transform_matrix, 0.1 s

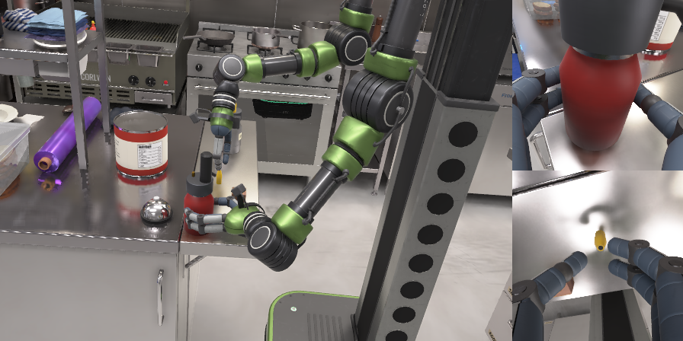R 432 5 70, -1 0 -100, -7 -100 0, 19, tips 0 -19 146, 12 18 147, -12 18 147. L 450 220 57, 88 -45 -17, -45 -89 0, 57, tips 0 38 145, 12 -36 146, -12 -36 146. Base. Camera 330 1110 652, 0 -88 -48, -99 -5 9
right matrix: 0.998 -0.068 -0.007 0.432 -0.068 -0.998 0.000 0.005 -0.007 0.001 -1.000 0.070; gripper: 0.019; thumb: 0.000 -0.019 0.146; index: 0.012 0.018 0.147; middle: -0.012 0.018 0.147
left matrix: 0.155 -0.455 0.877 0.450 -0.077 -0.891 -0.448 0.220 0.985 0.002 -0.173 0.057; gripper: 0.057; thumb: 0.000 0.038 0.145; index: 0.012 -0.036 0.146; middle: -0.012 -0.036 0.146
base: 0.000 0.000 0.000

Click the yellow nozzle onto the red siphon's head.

right matrix: 0.998 -0.068 -0.001 0.433 -0.068 -0.998 0.004 0.005 -0.001 -0.004 -1.000 0.045; gripper: 0.020
left matrix: 0.157 -0.455 0.877 0.450 -0.077 -0.891 -0.448 0.220 0.985 0.003 -0.175 0.056; gripper: 0.042; thumb: 0.000 0.012 0.139; index: 0.012 -0.015 0.142; middle: -0.012 -0.015 0.142
